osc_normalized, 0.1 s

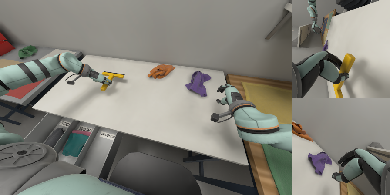R 490 -213 943, 53 0 -85, 85 0 53, 30, tips 13 18 104, 18 61 105, 3 61 105. L 486 376 892, 40 3 -92, 1 100 4, 20, tips 13 -25 104, 17 -57 105, 4 -57 105. Base. Head 15 45. Camera 161 22 1311, 54 18 -82, 25 -97 -5

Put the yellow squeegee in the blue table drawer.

[0.000, 0.000, 0.000, 0.000, 0.000, 0.000, 0.25, 0.000, 0.000, 0.000, 0.000, 0.000, 0.000, 0.000, 0.000, 0.000, -0.103, 0.047, 0.001, 0.000, 0.000, 0.000, 0.88, 0.000, 0.000, 0.000, 0.000, 0.000, 0.000, 0.000, 0.000, 0.000, 0.000, 0.000, 0.000, 0.000, 0.000]
